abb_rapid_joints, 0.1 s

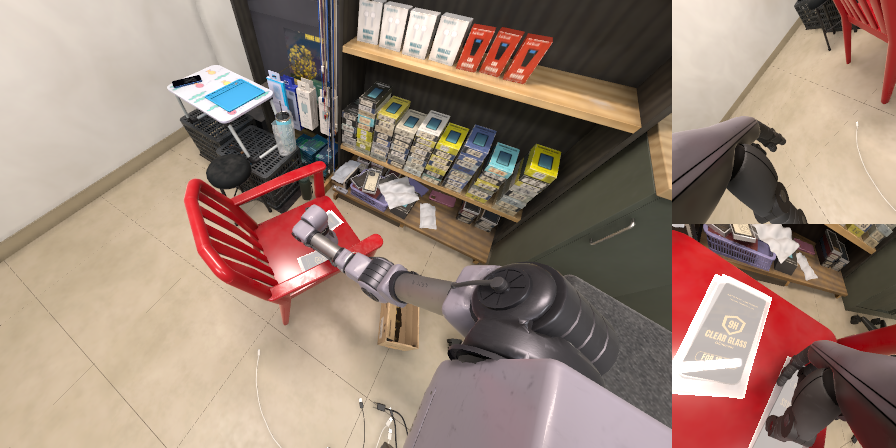R joints 25 8 55 2 -91 123, 496 -356 337, 20 42 -89, -58 -68 -45, 24, tips 15 19 124, 23 72 126, 5 44 74, -11 40 66, -27 38 60. L joints -20 12 139 0 -89 1, 320 330 527, -12 19 -97, -99 4 13, 96, tips 15 12 123, 26 -105 124, 5 -106 125, -16 -106 122, -40 -102 103. Torso joints 109. Base. Head -54 59. Camera 200 -55 1208, 30 -42 -85, -81 -58 0
T_ROB_R: MoveAbsJ [25.0,7.6,54.8,1.8,-90.8,123.0], vmax, fine, tool0;
T_ROB_R: g_MoveTo 24.3;
T_ROB_R: Set_thumb [15.0,18.9,124.3];
T_ROB_R: Set_index [22.8,72.4,125.9];
T_ROB_R: Set_middle [5.0,44.0,74.2];
T_ROB_R: Set_ring [-11.3,40.2,65.9];
T_ROB_R: Set_little [-27.0,37.6,59.9];
T_ROB_L: MoveAbsJ [-20.3,12.0,138.8,0.4,-88.9,0.6], vmax, fine, tool0;
T_ROB_L: g_MoveTo 96.0;
T_ROB_L: Set_thumb [15.0,12.0,123.1];
T_ROB_L: Set_index [25.9,-105.4,124.4];
T_ROB_L: Set_middle [5.0,-106.2,125.3];
T_ROB_L: Set_ring [-16.1,-106.3,121.7];
T_ROB_L: Set_little [-39.7,-102.0,103.2];
Set_torso [109.2];
Set_base [0.0,0.0,0.0];
Set_head [-54.3,58.5];

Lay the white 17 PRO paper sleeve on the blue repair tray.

T_ROB_R: MoveAbsJ [23.7,9.1,56.2,2.7,-90.2,117.9], vmax, fine, tool0;
T_ROB_R: g_MoveTo 25.9;
T_ROB_R: Set_thumb [15.0,18.5,124.3];
T_ROB_R: Set_index [22.8,75.8,126.4];
T_ROB_R: Set_middle [5.0,44.0,74.3];
T_ROB_R: Set_ring [-11.3,40.1,66.2];
T_ROB_R: Set_little [-27.0,37.6,59.3];
Set_base [0.0,0.1,0.0];
